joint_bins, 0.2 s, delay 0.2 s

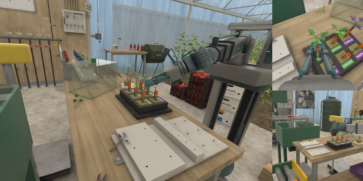R joints -17 83 64 64 -55 -50 69, 777 75 996, 75 -43 -51, -48 -88 4, 4. Torso joints 695. Camera 1099 543 1174, -46 -81 -35, -88 47 7

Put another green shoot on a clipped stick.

128 128 128 128 128 128 128 14 128
